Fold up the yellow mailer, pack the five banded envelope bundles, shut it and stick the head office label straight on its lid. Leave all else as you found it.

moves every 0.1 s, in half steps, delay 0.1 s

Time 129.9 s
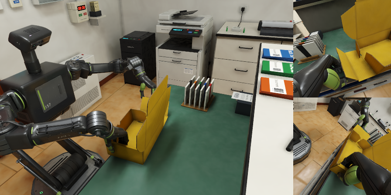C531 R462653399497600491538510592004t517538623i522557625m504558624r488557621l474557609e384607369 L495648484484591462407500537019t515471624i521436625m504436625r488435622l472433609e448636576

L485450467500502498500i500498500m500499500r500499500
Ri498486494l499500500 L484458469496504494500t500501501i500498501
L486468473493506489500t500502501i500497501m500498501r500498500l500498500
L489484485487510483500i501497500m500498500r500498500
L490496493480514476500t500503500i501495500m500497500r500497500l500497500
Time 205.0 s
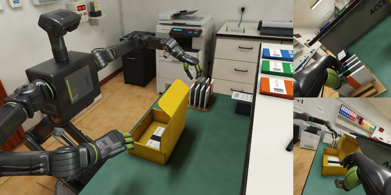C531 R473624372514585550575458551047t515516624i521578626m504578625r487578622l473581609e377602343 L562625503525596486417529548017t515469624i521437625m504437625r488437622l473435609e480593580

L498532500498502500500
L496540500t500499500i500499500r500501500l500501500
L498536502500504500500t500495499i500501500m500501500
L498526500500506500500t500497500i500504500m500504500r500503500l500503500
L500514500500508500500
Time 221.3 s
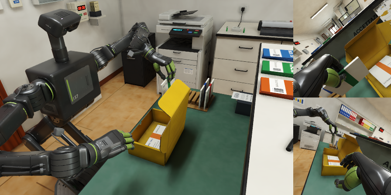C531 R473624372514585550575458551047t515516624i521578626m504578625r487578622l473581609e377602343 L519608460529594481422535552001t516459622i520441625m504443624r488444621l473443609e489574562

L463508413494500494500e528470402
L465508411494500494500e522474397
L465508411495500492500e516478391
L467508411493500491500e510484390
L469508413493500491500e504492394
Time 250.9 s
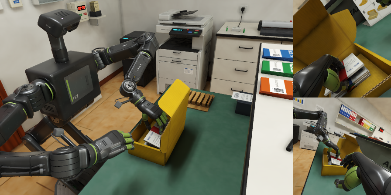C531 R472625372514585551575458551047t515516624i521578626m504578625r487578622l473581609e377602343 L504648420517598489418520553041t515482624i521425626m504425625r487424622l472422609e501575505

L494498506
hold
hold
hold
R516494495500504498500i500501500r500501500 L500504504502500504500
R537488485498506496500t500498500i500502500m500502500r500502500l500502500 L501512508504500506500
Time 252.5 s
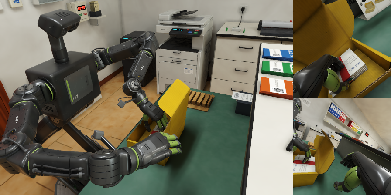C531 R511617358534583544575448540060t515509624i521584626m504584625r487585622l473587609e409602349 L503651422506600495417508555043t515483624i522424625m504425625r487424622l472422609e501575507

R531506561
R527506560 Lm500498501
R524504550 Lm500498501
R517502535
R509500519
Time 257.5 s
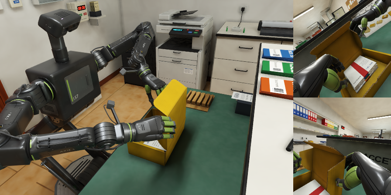C531 R513618387550566556584448486040t514519625i521575626m504573625r487569622l472572609e395596345 L508626442512596473434528570032t515477624i521430626m504430625r487429622l472427609e497570544

L517494564490534503500t500504500i500496500m500496500r500496500l500496500
L518496556492532505500
Rt501500500 L520494550492528505500l500499500
L521496546492526503500t500502500i500498500m500498500r500498500l500499500
L521498544492526505500l500499500e487558537
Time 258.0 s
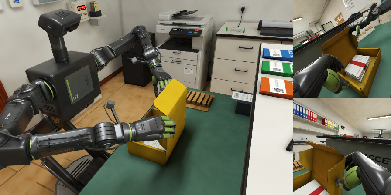C531 R513617387550566556584448486040t514519624i521575626m504573625r487569622l472572609e396596345 L512624457499593462456533583040t515481624i521425625m504425625r487425622l472423609e487580569

L523498544494526506500t500502500m500498500r500498500l500498500e492566531
L526500550493530508500e495550518
L530500552491534509500t500503500i500498500m500498500r500498500l500497500
L538496551489536509500l500498500
L545494546489532509500t500504500i500495500m500496500r500496500l500496500
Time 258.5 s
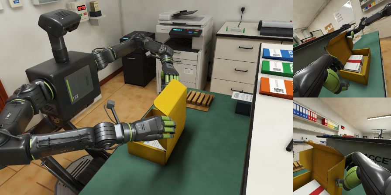C531 R513617387550567556584448486040t514519624i521575626m504573625r487569622l472572609e396596345 L520624470481589458477538590046t515484624i521423625m504423625r487422622l472420609e485593576

L550490524491520507500
L552486502496508506500t500505500i500495500m500495500r500495500l500495500
L551484486500498504500r500496500e531512460
L548484476500490504500t500505500i500495500m500495500r500495500l500496500e527516464
L546486471500484504500t500504500m500496500r500496500l501499501e525514466
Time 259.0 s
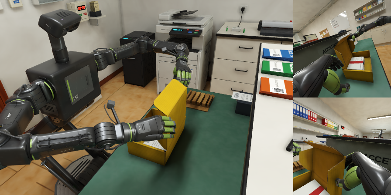C531 R513618387550567556584448486040t514519624i521575626m504573625r487569622l472572609e396596345 L534621473471584455484542589057t515489624i521417625m504417625r487416622l472414609e491597568

L546482469500484502500t500505500i500495500m500495500r500496500l500497500e518508469
L544484471500484502500t501505500i500496500m500496500r500496500l501498500
L544484469500484502500t501505500i500495500m500496500r500495500l500495498
L543482463500486502500t500505500i500496500m500496500r500495500l500495498
L536484455500486502500t500504500i500496500m500496500r500496500l499495498
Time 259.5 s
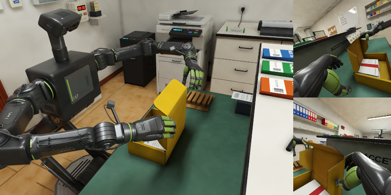C531 R513618387550567556584448486040t514519624i521575626m504573625r487569622l472572609e395596345 L547617464475583451470542586071t515496624i521410625m504410625r487409622l473409608e498598559

L512492443500490500500
L487498433500494500500l500499500
L471504432e508490475
L467506437
L472502450
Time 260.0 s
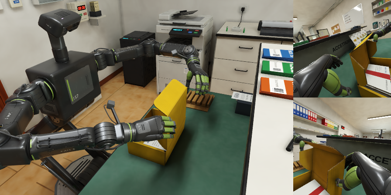C531 R513618387550567556584448486040t514519624i521575626m504573625r487569622l472572609e395596345 L547617447477583450464541584078t515500624i521407626m504407625r487406622l472405607e502596549

L479502464
L487500481
hold
hold
hold
L492500503496494502500t500499500i500501500
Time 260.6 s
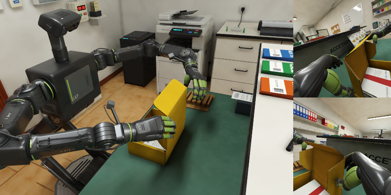C531 R513618387550567556584448486040t514519624i521575626m504573625r487569622l472572609e395596345 L544617440477583450464541584078t515500624i521407626m504407625r487406622l472405607e503596545

L484500503492488505500t500498500i500499500r500502500l500502501
L476500502485482511500t500493501i500502500m500502500
L472500500481476513500t500496500i500504500m500505500r500504500l500504501
L474500498483478511500t500497500r500504500
L480496496485484507500t500497500i500501500m500501500r500505500l500504501
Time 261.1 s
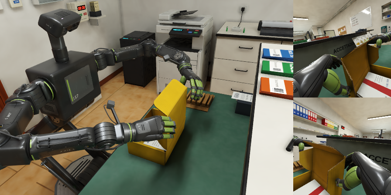C531 R513618387550567556584448486040t514519624i521575626m504573625r487569622l472572609e395596345 L540618439479576439451546574071t515495625i521409625m504409625r487409622l472408608e500597553

L486498495488486505500t501485500i500507500m500503500r500504500
L488498493488486505500t502478499i500510500m500505500r500504500l500503501
L490496495490488503500t503470495i500515499m500509499l500502500
L492496495494492502500t501506500i501500500m500503500
Lt501516500i500496500
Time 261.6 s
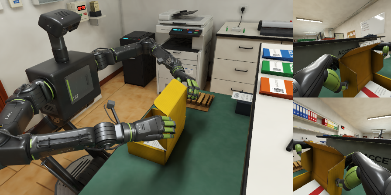C531 R513618387550567556584448486040t514519624i521575626m504573625r487569622l472572609e395596345 L536618438485567427439551560043t514477624i521420625m504416625r487415622l473413609e498595557

Lt501523501i500493500
Lt502515500m500499500
Li500499500
hold
Lt501500500
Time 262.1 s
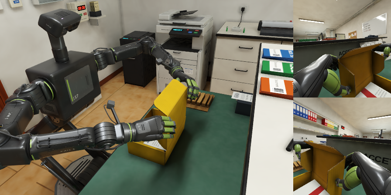C531 R513618387550567556584448486040t514519624i521575626m504573625r487569622l472572609e395596345 L536617437486566427438552559066t515497624i521416625m504416625r487415622l472413609e498594557

Lt501498500
L496500498t501496500
Lt501495500
L498498500t501495500
Lt500492501i500504500m500502500r500506500l500506500
Lt500485500i500507500m500504500
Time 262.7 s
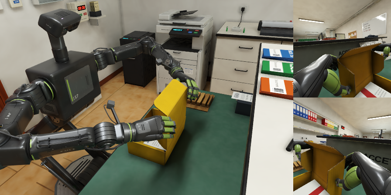C531 R513618387550567556584448486040t514519624i521575626m504573625r487569622l472572609e395596345 L536618437486567427438551559064t515495624i521416625m504416625r487415622l472413609e498594556

R496498506498498498500t501499500i501500500m500501501r500501500l500501500 L496498502498500496500t500483500i500509500m500505500r500506500
R491500509494494494500t501496500i500504500m500505501r500507500l500506501 L490500503497504490500t501491500i500504500m500502500l500502500
R485502515489490485500t501491500i500508500m500510501r500512500l500514500 L479502506495510484500t501497500i500501500r500501500l500500501
R480504521486486479500t501490500i500509500m500511500r500515500l501512500 L473506508494514477500t501503500i500496500m500497500r500497500l500498501
R478506522484482477500t502491500i500508500m500508500r500511500l500511499 L469508508492518471500t500508500i500492500m500494500r500492500l500493500
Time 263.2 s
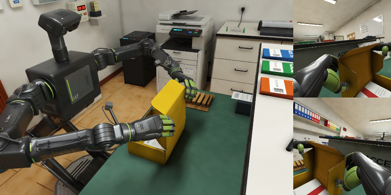C531 R511618389551566555582443493048t514515624i521579626m504578626r487576622l472578610e394601344 L534618438488566426444557560047t515483624i521423625m504420625r487422622l473420609e498599558

R476508522482482479500t502494500i500506500 L467508508494520471500t500509500i501492500m500494500r500491500l501495500
R478508520479482480500t502494500i500505500m500503500r500504500l500502500 L469510508496520472500t501510500i501492500m500494500r500492500l501495499
R480508521479480480500t502495500i501504500l500501500 L472510504496520472500t501508500i501494500e494546498
R482512521479478482500t502494500i501504500m500504500r500504500l500503499 L472512502498522472500t502508500i500493500m500496500r500496500l499494499
R482512521479478484500i500502500 L472514502500522472500t502506500
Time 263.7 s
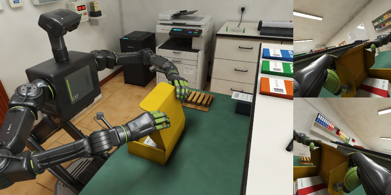C531 R505620394555565552568429518070t515504624i521590626m504587626r487588622l472589609e392617345 L527620440492565424472571564068t514495624i521411625m504412625r487412622l473412609e495615560

R482514521477478484500t501494500i500503500m500505500r500505500l500505498 L472516502500522472500t502507499i500494499m500495500r500496500l499494498
R482518521477478484500 L472518500502522474500l500498499
R483520519479480482500t501497500i500503500m500504500r500503500 L472522502500520474500t501504500i500497500m500497500r500497500l500498499
R481524519484480479500 L473526506494520473500l500498500
R479526514481480481500i500502500r500502500l500503499 L477526508496520474500i500500501m500498500r500498500
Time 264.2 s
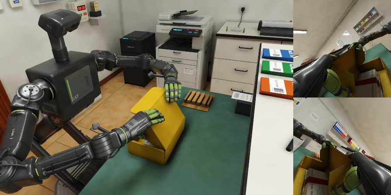C531 R501625399555567549550426545083t516496624i521595626m504593626r487594622l473593608e393625348 L520625440495567426505574567084t515504624i521403624m504407625r487407622l472406607e494623558

R481520507477482488500r500498500l499500500e502500500 L485518511504518474500t501498500i500502500
R486508501472486498500t500508501i500496500m500498499r500495500l500498501e507474492 L491506511514514475500t500497501i500502501m500501500r500502500l500503501
R488496497468490504500t499510502 L495498512522510476500t499490502i500505501m500503500r500505500l500503501
R492492495469494506500t499509501i500495501m500498500l500498501 L499490510522506480500t500485502i500509502m500505500
R494492496475498506500t499498499i501499500m500502500r500505500l500504499 L499490508519502485500t500484501i500510501m500504500e512462497
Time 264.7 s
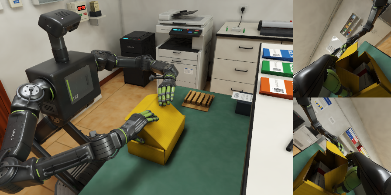C531 R497630400554574541535436568078t516501625i520595625m504593625r487590622l473593608e393625348 L517630443501573432533564570083t516502625i520402625m504407625r487408622l473410609e495623558

R496492498486500505500i501500500 L501488508513500493500t500490500e508468501
Rt500495499m500502500 L503484508504498498500t500502500i501502500m500498500r500497500l499495498
L507476513498498504500t499514499i501494499m500492500r500492500l500493498
R498498500 L509468517495496508500t500517499i501491499m500491500r500491500
L510462521495494510500t500515498i500493500m500491500r500491499l500493497
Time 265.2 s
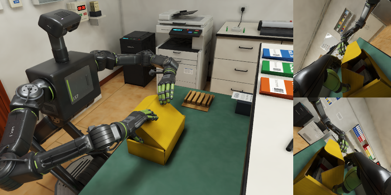C531 R496629399551580533537446576080t515499624i521595625m504594625r487595622l473594607e395620347 L518626445504579439536556575070t515493626i521408626m504407625r487407622l473409609e496616558

L508460521495496510500i500496500l499492497
L509460519495494512500t500506499i500494500m500494500r500495500l499492496
L507460517499488516500
L501462510502482520500r500497500
L494470504504478522500
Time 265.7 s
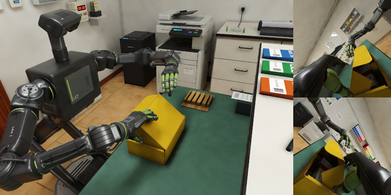C531 R496629399551580533537446575081t515499624i521595625m504595625r487595622l473594607e395620347 L521616451500577436524562575096t515510624i521397625m504396625r487396622l472399604e495614562

L490478497506476523500
L488484493510476523500
L487486491510474523500m500501500r500501500l500499499
L487488491510474523500e500460506
Ri501499500 L485490489510476523500t500499501i500501501m500502500r500502500l499499500
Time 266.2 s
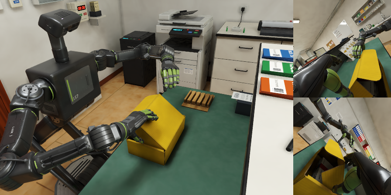C531 R496629399551580533537445575081t515499624i521595625m504595625r487595622l473594607e395620347 L519611450496581442492558581096t515510624i521396625m504396625r487395621l473399604e494606565

L485490489510476523500l499498499
L483490489510476523500t500498501i500502501r500502500
Ri501499501 L485490489510476523500m500501500
L485492487512476523500t500496501i500503501l500501501
L485492487512474523500t500492502i500505501m500502500r500501500
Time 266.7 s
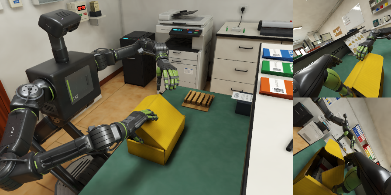C531 R496629399551580533537445575081t515499624i521595625m504595625r487595622l473594607e395620347 L515609447490585449462545581095t515508624i521398625m504398625r487398621l472398604e495597564

L485490489510474523500t500498501i500499500m500501500r500502500
L485492489510474523500t500492501i500501500m500503500
Ri501498500 L485492489510476523500t500502499i500498499m500501500l500501500
L485492489510476523500t500494501i500505501m500503500l500499500
L485492487512476523500t500503499i499500500m500501500r500502500l499500500
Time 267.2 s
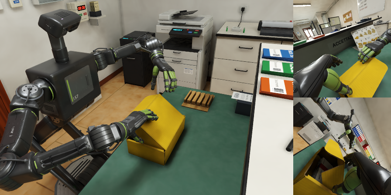C531 R496629399551579533537445575081t515499624i521595626m504595625r487595622l473595607e395620347 L511608443483587455436525572085t515500626i521401626m504400625r487399621l472401605e497591558

L485494487512476523500t500494501i500504501m500503500l500499499
L483498485512476523500t500503499i500499499m500501500r500502500l500501500e509472467
Ri500499500 L483498481510476523500t500493500i500504500m500503500e507468462
L487498485509482519500t500502499i500498499m500501500
L492500493t500493500i500503500m500503500
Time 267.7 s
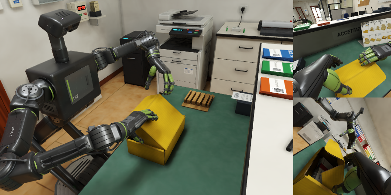C531 R496629399551579533537445575081t515499624i521595626m504595625r487595622l473595607e395620347 L507607439473587459417501556081t515499626i521403626m504403625r487402621l472402605e500583549

Ri501498500 Lt499507499i500498499m500499500l500502501
L498498502
hold
L493504489502496504500t500501499i500501500m500501500r500502500l500502501
L484516471505492510500m500501500
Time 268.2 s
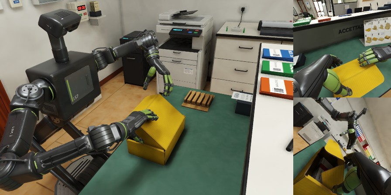C531 R496629399551580533537445575081t515499624i521595625m504595625r487595622l473595607e395620347 L506607438471587460416496554085t515503625i521403625m504403625r487402621l472404606e500582547

R500494498t500499500i501500500m500502500r500502500l499503499 L479528456507492513500t500498500i500503500r500503500l500499500
R503488490502500500500 L480534452505496510500t500491501i500507501m500504500l500499500
R505480482506502500500t500496500i500504500m500504500r500504500l499504498 L483530459504500506500t500499500i500501500m500502500l500501500
R506474476508504503500i500504500 L486524469502500504500l500501500
R508468473510506503500t500495500i500504501m500505500r500505499l500504498 L491512481502500502500
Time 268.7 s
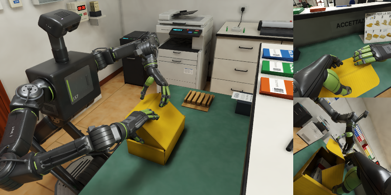C531 R497627397551579534537444574084t515497624i522596625m504597625r487597622l472597606e395620347 L501615427464586463414486549075t515497625i521408626m504406625r487405621l472404607e504582534

R510468471510506503500i500504500 L496504494i500499500l500501501
R512468469512508505500t500497500i500503500m500504500r501504500l500505497
R517468467513510507500t500498500 Ll500501501
R518474471515514511500t500504501m500499500r500499500l499500500 Ll500499500
R520484479517518517500t500509502i499499500m500497500l499501500e508482499
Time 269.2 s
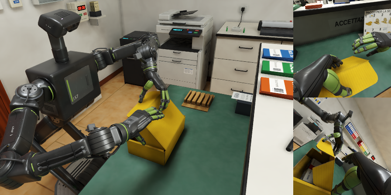C531 R500619388550577539545438564096t515491624i521602626m504603625r488604622l473600605e397618347 L501617425463586463414484549080t515501624i521405625m504406625r487405621l472406607e504583531

R517492487517518519500t500504500i499497500m500496500r500495500l499499500e508482499
R515498491515516519500i500496500m500497500r500497500e506484498
R515500493513516519500t500501499i500496500m500495500r500495500l500499501
R512500497513514517500t500499500i500499500m500499500l500498501
R512502497511514517500t500510501i500495501m500497500r500495500l500496502 Lt500500501
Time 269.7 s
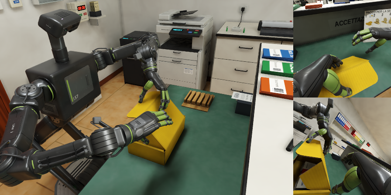C531 R505617384542580544565440547086t515497624i521598626m504598625r487598622l472598605e399613346 L501617425463586463414484549080t515501624i521406625m504406625r487405621l472405607e504583531

R510502497511514517500t500504500i500496500m500496500l500501500
R510502499511512515500m500495500r500495500l500495502
R510502499511512515500t500501499i500498499m500495500r500496500 Lt500499500
R510504497511514517500t500503500i500497500m500495500r500495500l501493503 Lt500499499
R510502497509514517500t500504500i500496500m500495500r500496500
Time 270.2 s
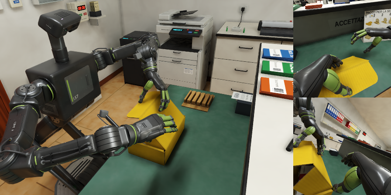C531 R508618383535580548579447531075t515502625i521593626m504592625r487591621l472593608e401611347 L501617425463586463414484549080t515501625i521406625m504406625r487405621l472405607e504583531

R512502499509512515500t500504500i500495500m500495500r500495500l500495501
R512504499511512515500t500504500m500495500r500496500
R510504499511514517500t500504500i500496500m500495500r500495500l500496500
R510502497511514517500t500504500i500495500m500496500r500496500l500497500
R510502497511512515500t500504500m500495500r500495500l500495500
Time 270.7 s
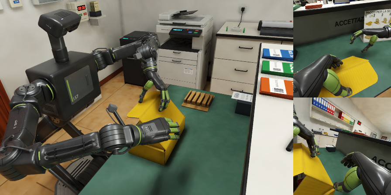C531 R512620382528581552590458516062t515508625i521587625m504584625r488585621l473586609e404608347 L501617425463586463414484549080t515501624i521406625m504406625r487405621l472405607e504583531

R510504499511512515500t500504500i500495500m500496500r500496500
R510504499509512517500t500504500i500495500m500495500r500495500l500496500
R510502499509514517500t500504500i500495500m500496500r500496500l500497500
R510502499511514515500t500504500i500495500m500495500r500495500l500495500e512482503
R512502497511512515500t500504500i500495500m500496500r500496500
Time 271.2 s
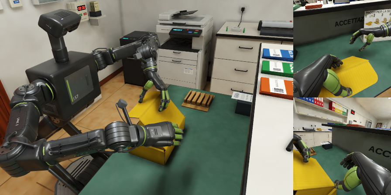C531 R515621381522579557596472501049t515514625i521579625m504577625r488577621l473580609e407605348 L501617425463586463414484549080t515501624i521406625m504406625r487405621l472405607e504583531

R512504497511512515500t500504500i500495500m500495500r500495500l500496500 Lt499499501
R510506499511514517500t500505500i500495500m500496500r500496500l500496500
R510504499509514517500t500505500i500495500m500495500r500495500l500495500
R510504501509512515500t500505500i500495500m500496500r500496500l500495500
R512504501511512515500t500505500i500494500m500495500r500495500l500495500
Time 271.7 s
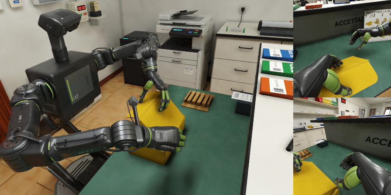C531 R518623380518576563598488486035t515520625i521571626m504570625r488571622l473573609e411601349 L501617425463586463414484549079t515500625i521406625m504406625r487405621l472405607e504582532

R514508503511512515500t500505500i500495500m500496500r500496500l500496500 L498498502
R515510507509512515500t500505500i500494500m500495500r500495500l500495500
R515512509509512515500t500505500m500496500r500496500l500496500 Lt500500499
R520520522507510513500t500505500i500495500m500495500r500495500l500495500
R529536544506506506500t500505500
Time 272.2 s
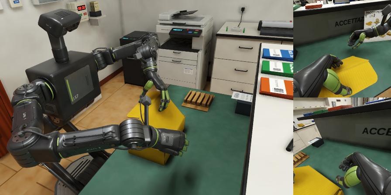C531 R522626382514572568597505475020t515527625i521563626m504563625r488563622l473566609e416600352 L501617425463586463414484549079t515500625i521406625m504406625r487405621l472405607e504582532

R537548561t500505500i500496500m500496500r500497500l500496500e542512521 Lt500501500
R541554569500500502500t500503499i500498499m500499499r500498500
R535546563t501511497i500493498m500497499r500498500
R526536548t500505499i500497500m500499500
R516520529t501512496i500494498m500497499
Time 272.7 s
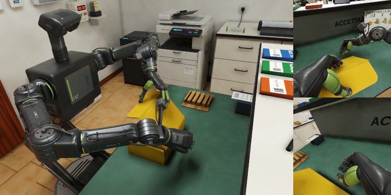C531 R532639397513571570596509473007t516535624i521557625m504559625r488559622l473561609e426603358 L501617425463586463414484549080t515501624i521406625m504406625r487405621l472405607e504582532

R505506514t501517493i500491496m500495498
Rt499499500i500501500m500499500
Rt500503499i500498499m500499500
Rt501507498i499494498m500499500
R498498500t500493503i500503501m500502501
